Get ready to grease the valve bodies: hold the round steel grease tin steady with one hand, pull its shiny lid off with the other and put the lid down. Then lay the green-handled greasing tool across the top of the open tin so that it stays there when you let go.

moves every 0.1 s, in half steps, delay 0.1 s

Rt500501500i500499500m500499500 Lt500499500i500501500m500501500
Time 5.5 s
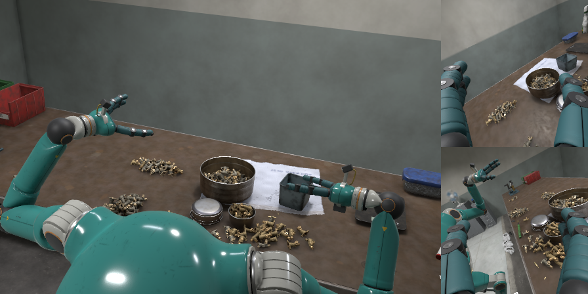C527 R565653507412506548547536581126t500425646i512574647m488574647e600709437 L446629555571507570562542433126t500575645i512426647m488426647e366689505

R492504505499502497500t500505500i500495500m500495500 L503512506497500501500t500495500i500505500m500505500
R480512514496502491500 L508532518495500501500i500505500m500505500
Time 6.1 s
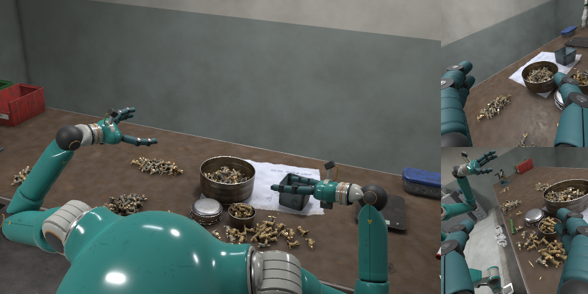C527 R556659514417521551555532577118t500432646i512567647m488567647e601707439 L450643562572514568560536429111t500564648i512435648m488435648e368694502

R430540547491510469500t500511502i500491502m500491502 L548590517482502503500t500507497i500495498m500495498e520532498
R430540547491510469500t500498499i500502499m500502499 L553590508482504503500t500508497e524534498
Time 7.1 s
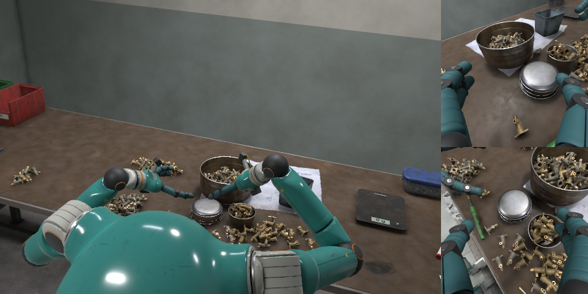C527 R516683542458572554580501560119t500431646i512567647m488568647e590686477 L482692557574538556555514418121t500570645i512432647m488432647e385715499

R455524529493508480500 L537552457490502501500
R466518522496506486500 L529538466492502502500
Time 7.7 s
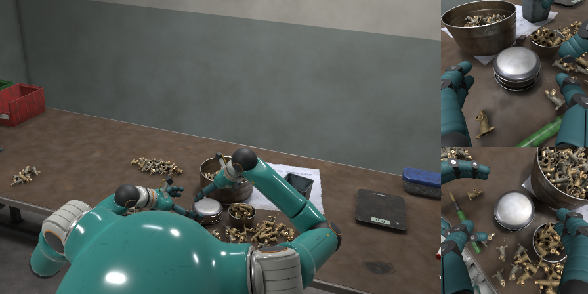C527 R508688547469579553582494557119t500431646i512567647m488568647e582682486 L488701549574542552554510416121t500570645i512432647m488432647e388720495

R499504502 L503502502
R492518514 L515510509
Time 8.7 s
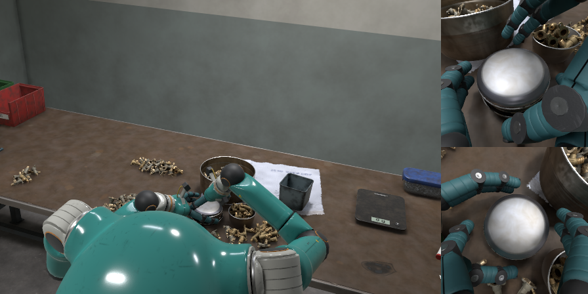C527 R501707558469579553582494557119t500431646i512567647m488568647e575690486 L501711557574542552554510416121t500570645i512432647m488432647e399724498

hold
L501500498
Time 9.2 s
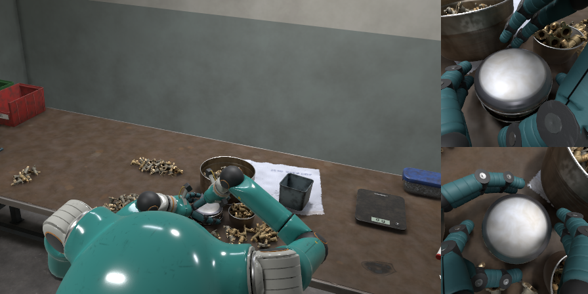C527 R501709559469579553582494557119t500431646i512567647m488568647e574692486 L502712558574542552554510416120t500570645i512432647m488432647e400725498

Lt500487502i500496500m500523503
Lt500488502i500497500m500522502
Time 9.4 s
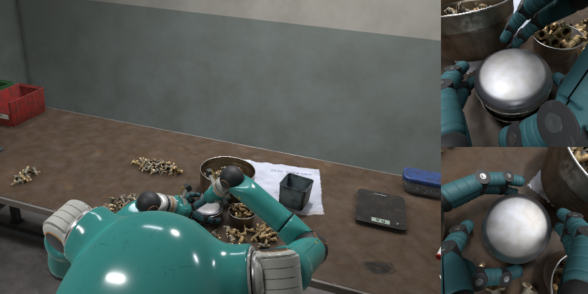C527 R501709559469579553582494557119t500431646i512567647m488568647e574692486 L502712558574542552554510416109t500562647i512428647m488442648e400725498

Lt500492500m500522501
Lt500491500m500522500
Lt500489500m500522500
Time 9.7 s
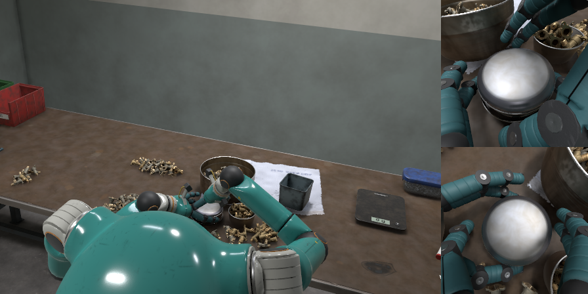C527 R501709559469579553582494557119t500431646i512567647m488568647e574692486 L502712558574542553554510416105t500559647i512425647m488448649e400725498

Lt500484501
Lt500480502
Lt500475502
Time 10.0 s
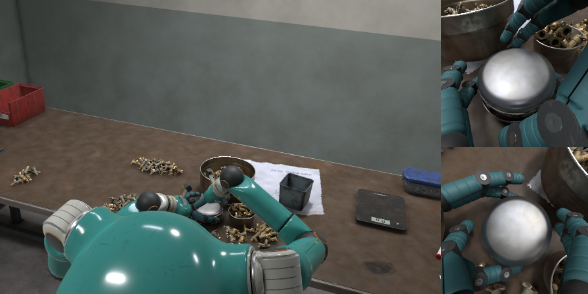C527 R501709559469579553582494557119t500431646i512567647m488568647e574692486 L502712558574542553554510416104t500559647i512425647m488448649e400725498

Lt500472502
hold
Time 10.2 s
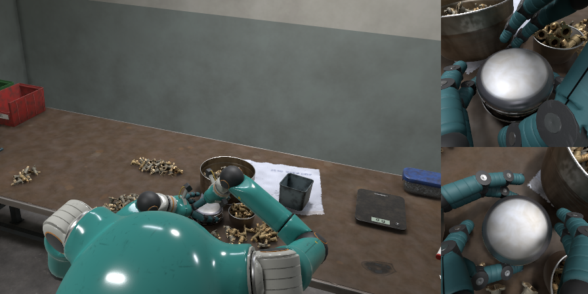C527 R501709559469579553582494557119t500431646i512567647m488568647e574692486 L502712557574542552554510416102t500555648i512425647m488446649e400725498

hold
Rt500510502i500497500m500490501
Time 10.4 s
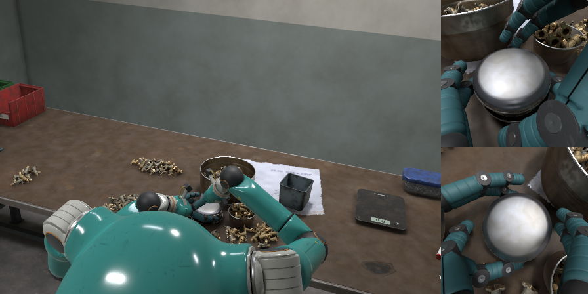C527 R501709559469579553582494557119t500431646i512567647m488568647e574692486 L502712557574542552554510416101t500552649i512425647m488442649e400725498

Rm500477504
Rt500509501m500477503
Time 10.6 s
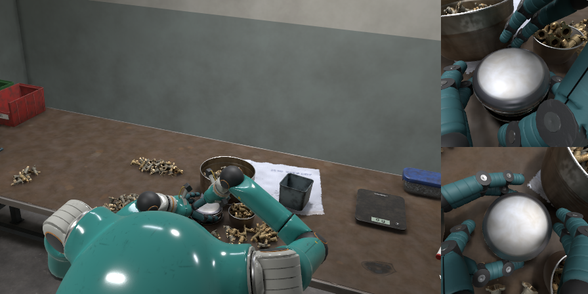C527 R501709559469579553582494557112t500436647i512565647m488563647e574692486 L502712557574542552554510416101t500551649i512425647m488442649e400725498

Rt500507500m500478502
Rm500477502
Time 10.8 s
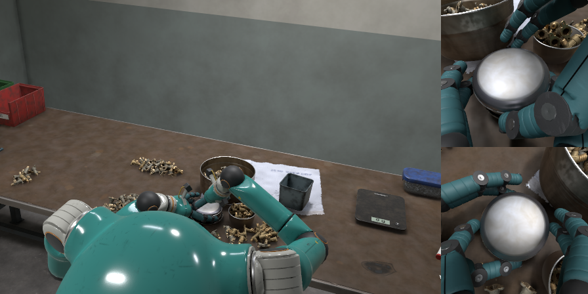C527 R502708559469579553582494557104t500440647i512564647m488558649e574692486 L502712557574542552554510416101t500551649i512425647m488442648e400725498

Rt500506499
Rt500508499
Rt500510500
Rt500515501
Rt500520501m500478501
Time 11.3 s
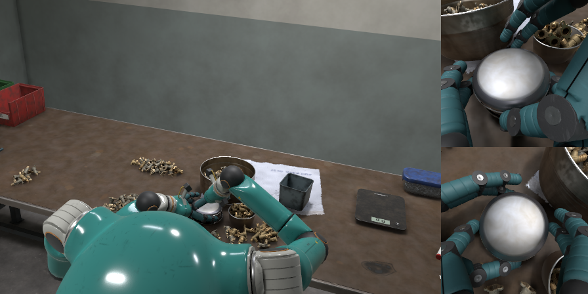C527 R501709559469579554582493557103t500441645i512564647m488558649e574692486 L502712557574542552554510416100t500551649i512425647m488442648e400725498

Rt500524501
hold
Rt500511499
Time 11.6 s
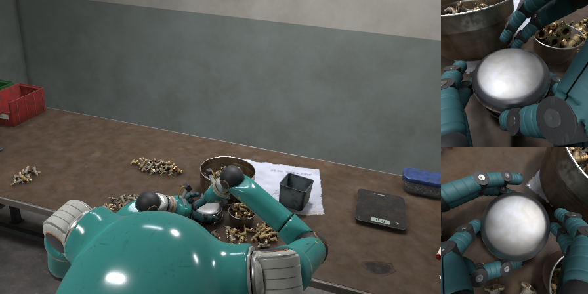C527 R501709559469579553582494557101t500445646i512564647m488561648e574692486 L502712557574542552554510416100t500551649i512425647m488442649e400725498

R500494500t500511499
R500488500
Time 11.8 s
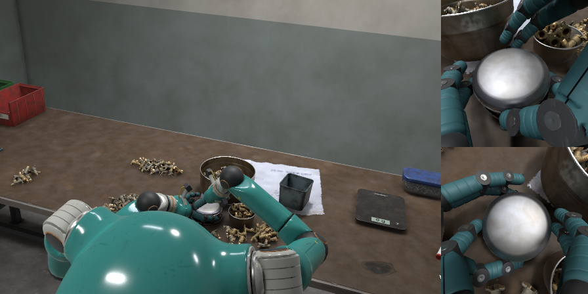C527 R501709559469579553582494557101t500445646i512564647m488561648e574692486 L502712557574542552553510416100t500551649i512425647m488442648e400725498

R501480498t500513500
R508476498t500513500m500477502
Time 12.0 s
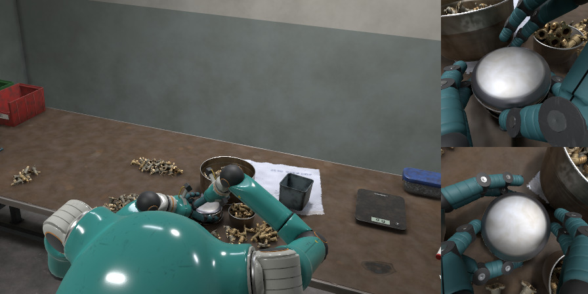C527 R501707559469579553582494557101t500444645i512564647m488560648e574691486 L502712557574542552554510416100t500551649i512425647m488442649e400725498

R523466497
R539456493
